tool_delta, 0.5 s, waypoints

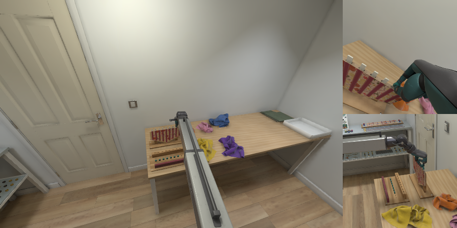R 51 673 904, -1 100 7, -12 -7 99, 0, tips 15 42 122, 17 57 121, 7 33 71, -8 29 65, -17 31 57. Base. Camera 1694, 0 51 86, 100 0 0

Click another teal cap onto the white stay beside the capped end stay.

R500499505500500500500t503520491i503482493m500500500r499500499l501500501 B500500499
